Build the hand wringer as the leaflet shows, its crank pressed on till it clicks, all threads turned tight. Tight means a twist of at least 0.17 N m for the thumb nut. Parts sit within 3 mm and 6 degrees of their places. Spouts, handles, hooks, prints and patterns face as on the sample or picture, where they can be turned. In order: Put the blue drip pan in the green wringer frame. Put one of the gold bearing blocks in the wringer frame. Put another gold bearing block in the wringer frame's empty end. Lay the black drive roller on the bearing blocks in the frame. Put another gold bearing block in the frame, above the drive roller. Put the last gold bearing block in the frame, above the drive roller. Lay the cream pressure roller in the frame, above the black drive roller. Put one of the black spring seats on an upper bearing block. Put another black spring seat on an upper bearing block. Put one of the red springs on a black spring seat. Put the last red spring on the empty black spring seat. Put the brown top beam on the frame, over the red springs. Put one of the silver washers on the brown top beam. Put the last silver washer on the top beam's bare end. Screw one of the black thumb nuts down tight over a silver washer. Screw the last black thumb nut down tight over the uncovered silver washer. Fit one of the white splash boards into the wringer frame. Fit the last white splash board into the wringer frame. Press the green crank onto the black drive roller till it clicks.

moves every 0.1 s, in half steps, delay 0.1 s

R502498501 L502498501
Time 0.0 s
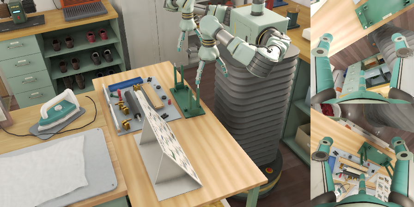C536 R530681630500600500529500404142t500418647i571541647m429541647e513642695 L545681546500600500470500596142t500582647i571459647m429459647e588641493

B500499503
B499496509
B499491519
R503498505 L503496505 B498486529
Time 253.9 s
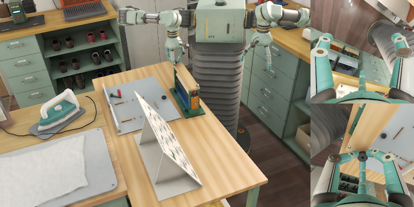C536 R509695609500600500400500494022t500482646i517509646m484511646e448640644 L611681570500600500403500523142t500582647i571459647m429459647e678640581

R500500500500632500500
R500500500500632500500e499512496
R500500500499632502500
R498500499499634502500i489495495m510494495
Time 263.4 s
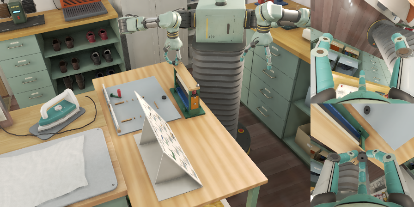C536 R509696609500600500470500595023t500480646i517510645m484510646e447651641 L611681570500600500403500523142t500582647i571459647m429459647e678640581

R499498502500638500500
R499498502500638500500
R499496502500638500500
R501496502500638500500m508494496
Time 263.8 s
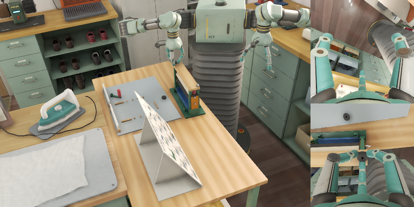C536 R509696609500600500550500587023t500481646i517510645m484510646e448655639 L611681570500600500403500523142t500582647i571459647m429459647e678640581

R501498502500638500500
R501498502500638500500
R499496504500636500500
R499496504502636501500
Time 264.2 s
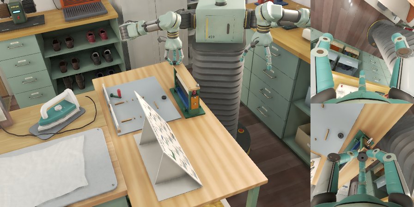C536 R509696609500600500598500522023t500480646i517510646m484509646e448660637 L611681570500600500403500523142t500582647i571459647m429459647e678640581

R501496504502636501500
R501496502502638501500
R501496502499638502500
R501496502499634502500
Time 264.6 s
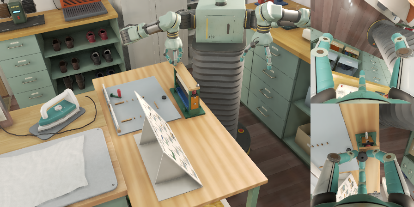C536 R508696609500600500582500443023t500480646i517510646m484509646e449664635 L611681570500600500403500523142t500582647i571459647m429459647e678640581

R501496504500614500500
R501498502500588500500
R501496502500552500500
R503496503500524500500
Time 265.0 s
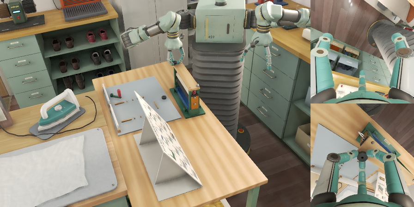C536 R508696609500600500531500405023t500480646i517509645m484509646e451668633 L611681570500600500403500523142t500582647i571459647m429459647e678640581

hold
hold
hold
R501496502500498500500t500502499i497499499m504498498
R501496502500496500500t500499500i500499500m501500500
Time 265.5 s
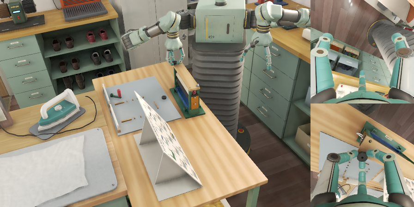C536 R508696609500600500525500403023t500480646i517510645m484509646e451669633 L611681570500600500403500523142t500582647i571459647m429459647e678640581

R501496502500494500500t500498500i501501500m499501500
R501498502500488500500t500497500i502501500m498501500
R501498502500468500500t500497500i504502500m497502500
R501498502500440500500t500496500i505503500m494504500
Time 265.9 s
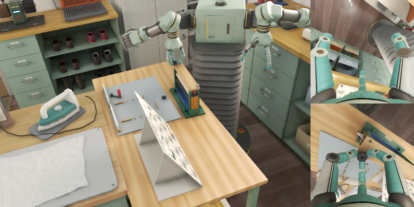C536 R508696609500600500530500405027t500477646i519510646m482510646e451668633 L611681570500600500403500523142t500582647i571459647m429459647e678640581

R501496502500408500500t500496500m494504500
R501498502500382500500i503502501
R501498502498368499500t500498501
R501498502498364499500
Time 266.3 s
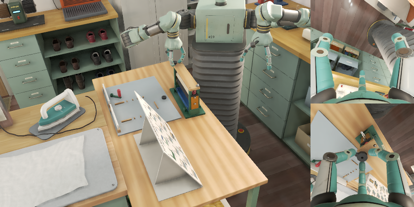C536 R509696609500600500576500435038t500473646i523513646m476513646e449664635 L611681570500600500403500523142t500582647i571459647m429459647e678640581

R501496502500364500500
R501496502500362500500
R501498502500362500500
R499498502500362500500
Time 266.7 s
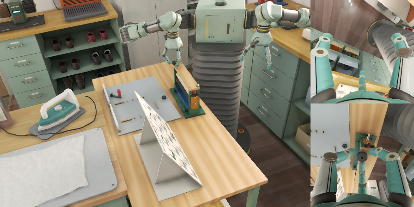C536 R509696609500600500599500512040t500472647i524514647m476514646e448658637 L611681570500600500403500523142t500582647i571459647m429459647e678640581

R499498502500364500500
R501496502500364500500
R501498502500362500500
R501498502500362500500
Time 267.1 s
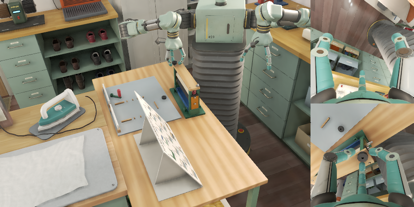C536 R509696609500600500559500581040t500472647i524514647m476514646e448654639 L611681570500600500403500523142t500582647i571459647m429459647e678640581

R501498502500362500500
R501496502500362500500
R501498502500362500500
R499498502500362500500
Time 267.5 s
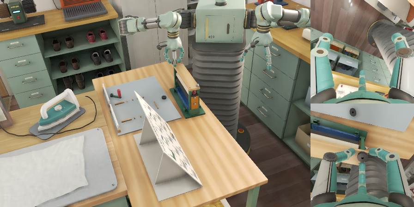C536 R509696609500600500480500598040t500472647i524514647m476514646e447650641 L611681570500600500403500523142t500582647i571459647m429459647e678640581

R499498502501362498500
R501496502501362498500
R501496502501364498500
R501498502498362499500
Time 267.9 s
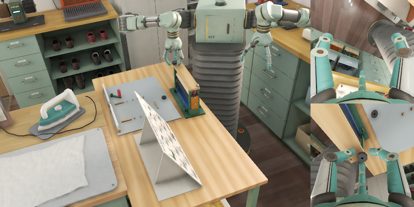C536 R509696609500600501414500552040t500472647i524514647m476514646e447646642 L611681570500600500403500523142t500582647i571459647m429459647e678640581

R501498502498362499500
R501498502500362500500
R501498502500362500500
R499498502500362500500
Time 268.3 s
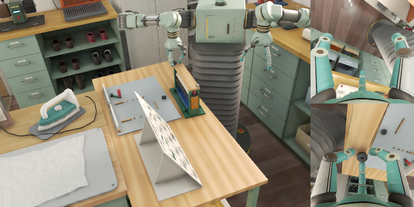C536 R509696609500600500404500472040t500472647i524514647m476514646e447644643 L611681570500600500403500523142t500582647i571459647m429459647e678640581

R499498502500362500500
R501498502500362500500
R501496502500362500500
R501496502500366500500
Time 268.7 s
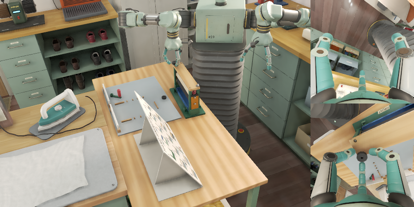C536 R508696609500600500455500410040t500472647i524514647m476514646e448641644 L611681570500600500403500523142t500582647i571459647m429459647e678640581

R501496502500386500500
R501498502500412500500
R501498502500448500500
hold
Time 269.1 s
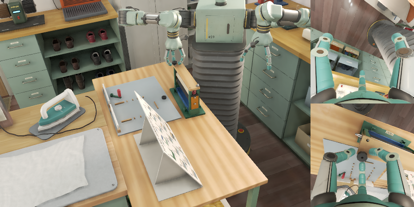C536 R509696609500600500519500402040t500472647i524514647m476514646e448639644 L611681570500600500403500523142t500582647i571459647m429459647e678640581

R501498502500494500500
hold
hold
R499498502500502500500t500506500i495498500m504498500
R499498502500504500500
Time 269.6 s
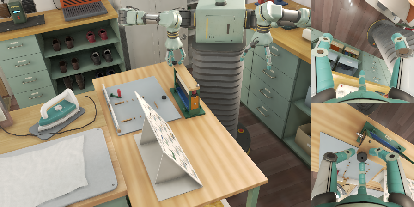C536 R509696609500600500525500403040t500472647i524513647m476514646e448639644 L611681570500600500403500523142t500582647i571459647m429459647e678640581

R499498502500506500500t500506500i495497500m504498500
R501498502500508500500t500505500i495497500m504498500
Rm504498500
R501498502500510500500t500501500i499499500m501500500
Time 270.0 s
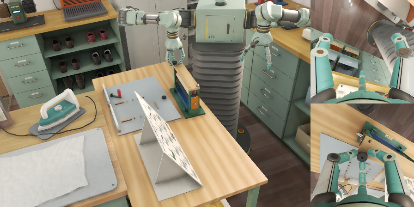C536 R508696609500600501521501402027t500479647i518510647m481511647e448640644 L611681570500600500403500523142t500582647i571459647m429459647e678640581

R501498502500532500500t500504498i495497497m504498498
R502498501500560500500t500507497i492495496m506496497
R502498501498594499500t500506497i494496496m505497497
R502496501498616499500i494497498m504498499
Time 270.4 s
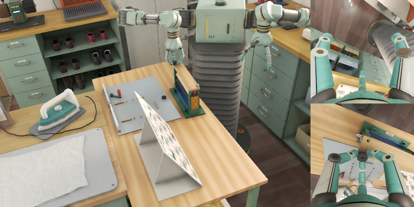C536 R509696609500600501499501400023t500480647i517510646m483510645e448641644 L611681570500600500403500523142t500582647i571459647m429459647e678640581

R501496502499630502500t500506498
R501496502500636500500i494496497m505498498e502508494
R502498501500638500500t500507497i492495496m506497497
R500496500500638500500
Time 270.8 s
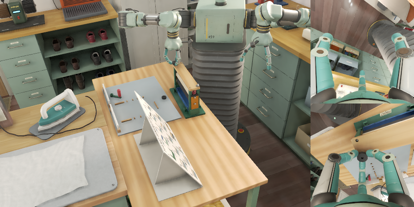C536 R509696609500600500430500429023t500480647i516510646m483510646e448642643 L611681570500600500403500523142t500582647i571459647m429459647e678640581

R499496502500638500500t500507497
R499496502500638500500
R499496502500638500500
R501498502500638500500
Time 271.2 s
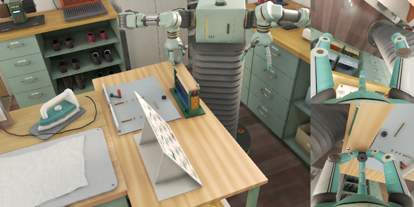C536 R509696609500600500400500504023t500480647i516509646m483510646e447646643 L611681570500600500403500523142t500582647i571459647m429459647e678640581

R501496502499638502500
R501496502499636502500
R501496502499636502500
R501498502500638500500
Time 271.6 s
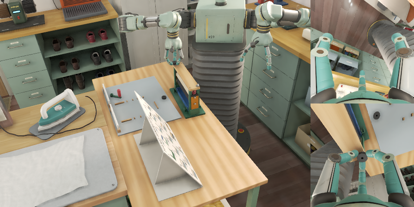C536 R509696609500600500435500576023t500481646i516509646m483510646e447649641 L611681570500600500403500523142t500582647i571459647m429459647e678640581

R501496502500638500500
R501496502500638500500
R501496502500636500500
R501496502500638500500
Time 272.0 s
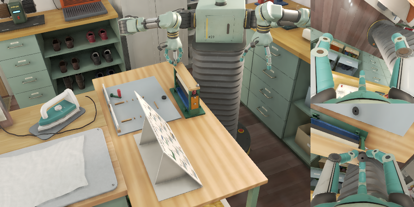C536 R508696609500600500511500599023t500481646i516510646m483510646e447653640 L611681570500600500403500523142t500582647i571459647m429459647e678640581

R501498502500638500500
R501498502500638500500
R501496502500636500500
R501496502500636500500
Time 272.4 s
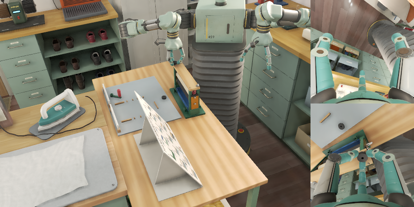C536 R508697609500600500581500559023t500481646i517510646m484510645e448657638 L611681570500600500403500523142t500582647i571459647m429459647e678640581

R501496502500638500500
R501496502500638500500
R502496501500638500500
R502498501500636500500
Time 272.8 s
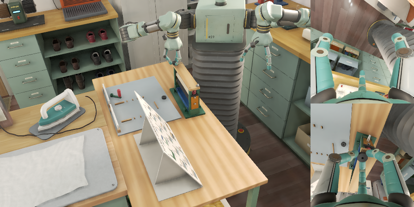C536 R508697609500600500598500481023t500481646i517509646m484510645e449662636 L611681570500600500403500523142t500582647i571459647m429459647e678640581

R502498501500638500500
R502496501500634500500
R502496501500614500500
R502496501500588500500
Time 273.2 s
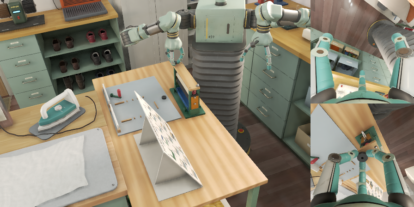C536 R508697609500600500554500416023t500481647i517509646m484510645e450666634 L611681570500600500403500523142t500582647i571459647m429459647e678640581

R502496501500552500500
hold
R502496501500506500500m505496497
hold
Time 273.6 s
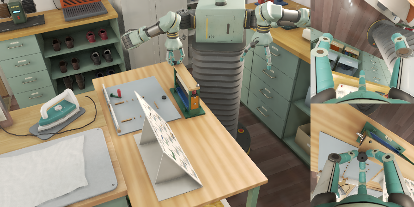C536 R508697609500600500525500403023t500480647i517509646m484510645e451669633 L611681570500600500403500523142t500582647i571459647m429459647e678640581

hold
R501496502500496500500t500505498i494497497m504497498
R501496502500494500500t500502499i498499499m501499499
R501496502499492502500t500499500i501500500m500501500
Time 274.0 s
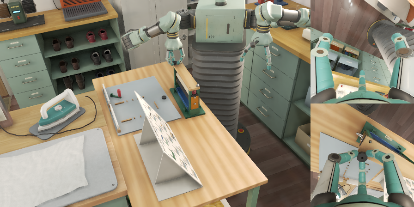C536 R509697609500600500525500403023t500480647i517509646m483509645e451669633 L611681570500600500403500523142t500582647i571459647m429459647e678640581

R502496501499488502500t500498500i502501500m498501500
R501498502500468500500t500497500i503501500m497502500
R501498502500440500500t500496500i504502500m496502500
R499498502500406500500t500494500i506503500m495503501
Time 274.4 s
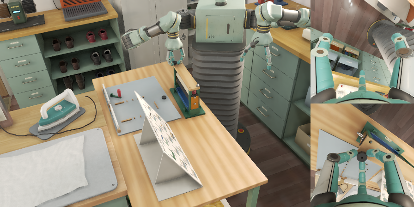C536 R509696609500600500537500407029t500477647i519510646m481511645e451668633 L611681570500600500403500523142t500582647i571459647m429459647e678640581

R499498502500382500500
R501498502500368500500i503502500m497502501
R501498502500364500500
R501496502500364500500
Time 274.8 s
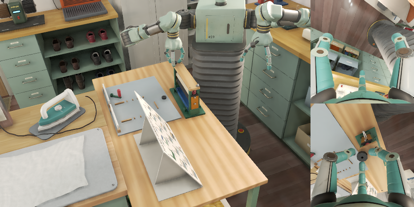C536 R509697609500600500588500452039t500472647i524513646m477513646e449663635 L611681570500600500403500523142t500582647i571459647m429459647e678640581

R501496502500364500500i500501500
R501496504501364498500
R501498504500362500500
R499498502500362500500
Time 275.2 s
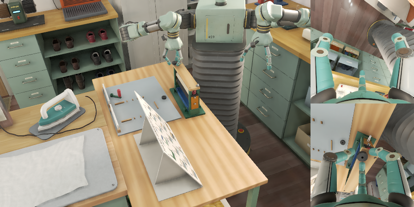C536 R509696609500600500595500531040t500472647i524514646m476513646e448657638 L611681570500600500403500523142t500582647i571459647m429459647e678640581

R499498502500362500500
R501498502500362500500
R501498502500362500500
R501498502500362500500
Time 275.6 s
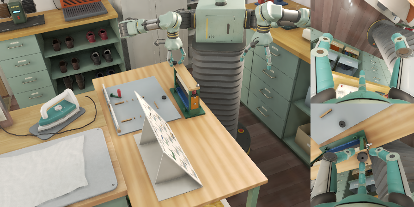C536 R509696609500600500541500591040t500472647i524514646m476513646e447653640 L611681570500600500403500523142t500582647i571459647m429459647e678640581

R499496502500362500500
R501496502501364498500
R501496502501364498500
R501498502500362500500
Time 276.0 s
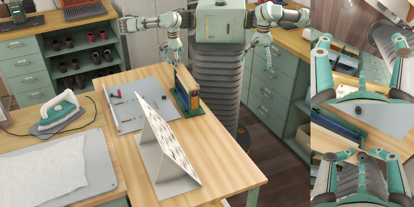C536 R509696609500600500461500592040t500472647i524514646m476513646e447649641 L611681570500600500403500523142t500582647i571459647m429459647e678640581

R501498502498362499500
R501498502498362499500
R501498502500362500500
R499498502500362500500
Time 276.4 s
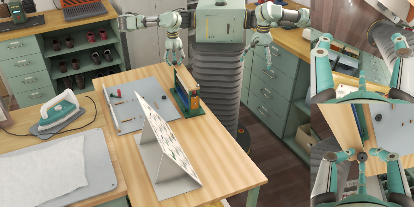C536 R509696609500600500406500534040t500472647i524514646m476513646e447646642 L611681570500600500403500523142t500582647i571459647m429459647e678640581

R501498502500362500500
R501498502500362500500
R501498502500362500500
R501496502500362500500
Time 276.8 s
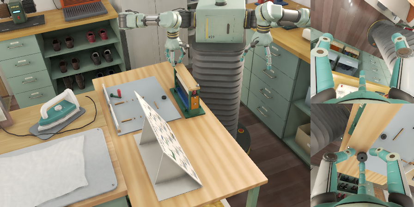C536 R509697609500600500412500453040t500472647i524514646m476513646e448643643 L611681570500600500403500523142t500582647i571459647m429459647e678640581

R501498502500362500500
R501496502500362500500
R499498502500366500500
R499498502500386500500
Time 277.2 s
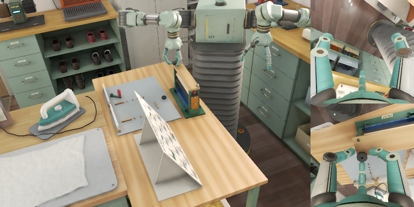C536 R509696609500600500475500403040t500472647i524514646m476513646e448640644 L611681570500600500403500523142t500582647i571459647m429459647e678640581

R499498502500412500500
R501498502500448500500
R501498502500474500500
hold
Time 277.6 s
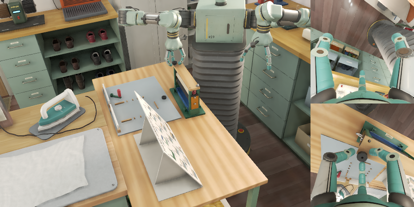C536 R508696609500600500524500403040t500472647i524514646m476513646e448639645 L611681570500600500403500523142t500582647i571459647m429459647e678640581

hold
hold
R501496502500504500500t500505500i497498500m504498500
R501496502500506500500t500506500i496497500
R501496502500508500500t500506500m504498500
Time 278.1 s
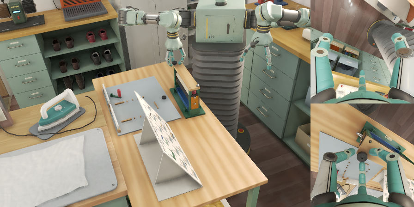C536 R509696609500600500525500403036t500474647i523513646m477513647e448639644 L611681570500600500403500523142t500582647i571459647m429459647e678640581

R501498502500508500500t500506500i496498500m504498500
R501498502500506500500i496498500m504498500
R501498502500510500500t500502499i498499499m502499499
R500498500500532500500t500505497i495497497m505497497
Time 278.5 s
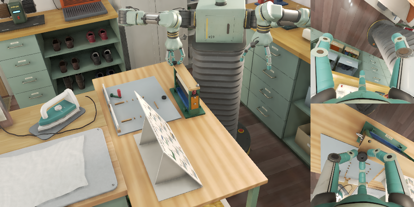C536 R509696609500600500521500402026t500480647i518511647m482510647e448640644 L611681570500600500403500523142t500582647i571459647m429459647e678640581

R500498500500560500500t500506496i493496496m507496496
R502498501500592500500t500506497i494497497
R502498501500616500500t500507498i493497498m505497498
R501496502500630500500
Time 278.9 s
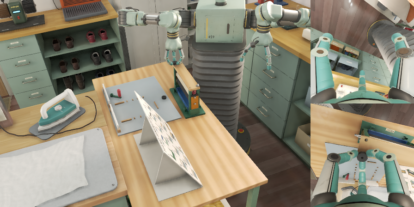C536 R509697609500600501483501402023t500480646i517509645m484509645e448641644 L611681570500600500403500523142t500582647i571459647m429459647e678640581

R501496502499636502500i494498498
R501498502499638502500e499508496
R500498500499638502500
R499498502500638500500
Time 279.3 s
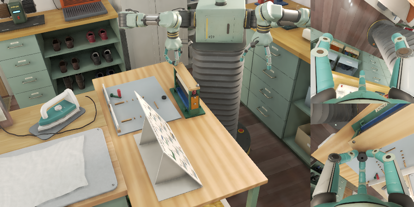C536 R509697609500600500417500445023t500481646i517510646m483510645e448643643 L611681570500600500403500523142t500582647i571459647m429459647e678640581

R499498502500638500500
R499498502498638499500
R499498502500638500500
R499498502500638500500
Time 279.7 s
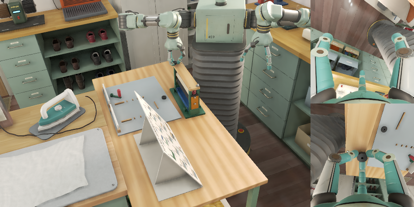C536 R509697609500600500403500524023t500481646i516510646m483510646e447646642 L611681570500600500403500523142t500582647i571459647m429459647e678640581

R501498502500638500500
R501498502499636502500
R501498502499636502500
R501498502500638500500i494496497m506495497
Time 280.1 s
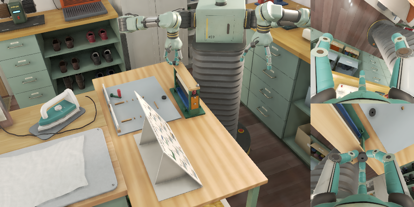C536 R509697609500600500451500587023t500481646i517510646m483510646e447650641 L611681570500600500403500523142t500582647i571459647m429459647e678640581

R501498502500638500500
R501498502500638500500
R501498502500636500500
R501498502500638500500
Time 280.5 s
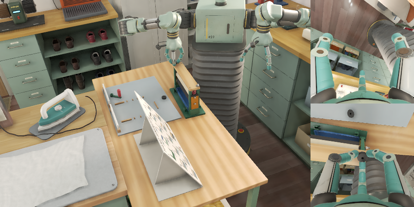C536 R508697609500600500531500595023t500481646i517510646m484510646e447654640 L611681570500600500403500523142t500582647i571459647m429459647e678640581

R501498502500638500500
R501498502500638500500
R501498502500636500500
R501498502500636500500
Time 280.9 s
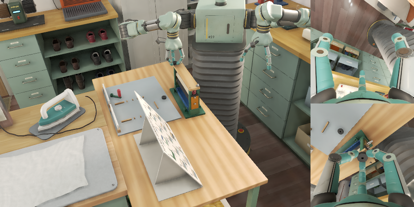C536 R508697609500600500591500541023t500481646i517510646m484510645e448658638 L611681570500600500403500523142t500582647i571459647m429459647e678640581

R502498501500636500500
R502498501500638500500
R502498501500638500500
R502498501500638500500
